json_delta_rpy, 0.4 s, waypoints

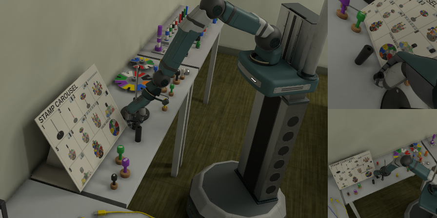R 662 44 29, 0 0 -100, 100 5 0, 10, tips 15 28 124, 16 63 126, 7 44 71. Base. Camera 1073 1408 1071, -31 -77 -55, -95 31 9

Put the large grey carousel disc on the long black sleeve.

{"arm": {"position": {"x": -4.7, "y": 16.0, "z": -0.4}, "rotation": {"roll": 0.0, "pitch": 0.0, "yaw": 1.5}, "grip": 0.00, "thumb": {"thumb_x": 1.0, "thumb_y": 6.6, "thumb_z": -1.0}, "index": {"index_x": 0.0, "index_y": -6.5, "index_z": -1.5}, "middle": {"middle_x": 0.1, "middle_y": 0.1, "middle_z": -5.0}}, "base": {"forward": -0.1, "left": 0.0, "turn_left": 0.0}}
